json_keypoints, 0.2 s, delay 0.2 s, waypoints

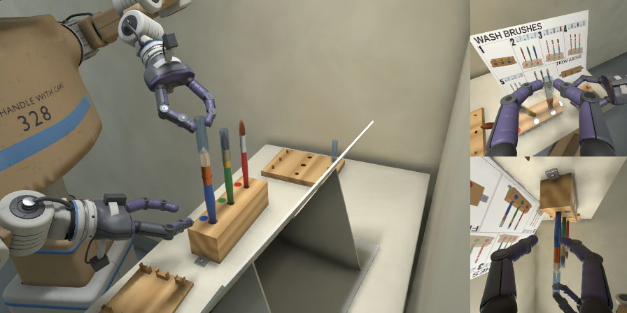R 401 -180 137, 68 61 -41, -67 74 0, 36, tips 0 -26 146, 0 26 147. L 441 -104 281, 55 -61 -57, -75 -67 0, 15, tips 0 15 146, 0 -16 146. Base. Camera 588 -657 509, -14 87 -47, 99 12 -7
{"right": {"points": [319.8, -253.4, 185.8, 419.8, -200.8, 136.7, 382.7, -159.4, 137.0], "thumb": [0.0, -26.1, 146.3], "index": [0.0, 26.0, 146.6]}, "left": {"points": [375.4, -30.8, 350.2, 428.1, -115.5, 281.3, 453.9, -92.4, 281.4], "thumb": [0.0, 15.3, 145.7], "index": [0.0, -15.9, 146.0]}, "base": [0.0, 0.0, 0.000]}

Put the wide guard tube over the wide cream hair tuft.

{"right": {"points": [319.6, -253.2, 186.0, 419.6, -200.5, 136.9, 382.5, -159.2, 137.2], "thumb": [0.0, -26.1, 146.4], "index": [0.0, 26.2, 146.6]}, "left": {"points": [375.2, -30.4, 302.7, 433.8, -110.2, 234.1, 449.1, -96.3, 234.1], "thumb": [0.0, 3.5, 140.4], "index": [0.0, 2.8, 137.9]}, "base": [0.2, -0.1, 0.000]}
